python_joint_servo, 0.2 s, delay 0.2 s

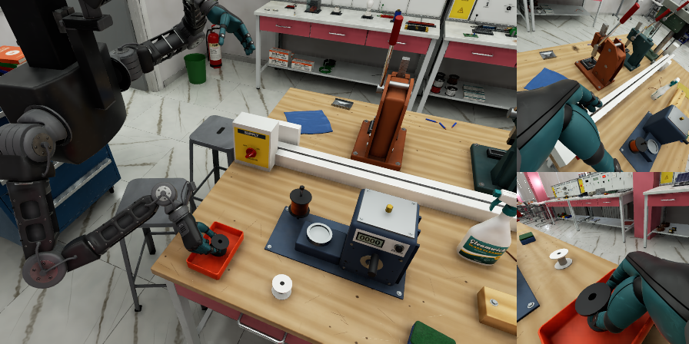R joints 7 33 -35 125 -20 -91 126, 510 -225 42, 65 21 -73, 30 -95 0, 11, tips 16 27 124, 16 61 126, 7 45 65, -10 42 58. L joints 93 67 -46 122 85 -93 122, 473 227 486, 38 -71 -59, -68 -65 34, 96, tips 15 12 123, 21 -106 124, 4 -106 125, -13 -107 122. Torso joints 299. Base. Camera 747 -769 859, -15 73 -66, 98 20 0
right.servo_j([0.117, 0.584, -0.610, 2.178, -0.344, -1.580, 2.207])
right.gripper.move(0.011)
right.move_thumb(0.016, 0.027, 0.124)
right.move_index(0.016, 0.061, 0.126)
right.move_middle(0.007, 0.045, 0.065)
right.move_ring(-0.010, 0.042, 0.058)
left.servo_j([1.623, 1.168, -0.800, 2.133, 1.485, -1.628, 2.137])
left.gripper.move(0.096)
left.move_thumb(0.015, 0.012, 0.123)
left.move_index(0.021, -0.106, 0.124)
left.move_middle(0.004, -0.106, 0.125)
left.move_ring(-0.013, -0.107, 0.122)
torso.move(0.299)
base.move(0.000, 0.000, 0.000)

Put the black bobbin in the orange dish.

right.servo_j([0.107, 0.591, -0.629, 2.153, -0.358, -1.554, 2.237])
right.gripper.move(0.000)
right.move_thumb(0.017, 0.033, 0.123)
right.move_index(0.017, 0.055, 0.124)
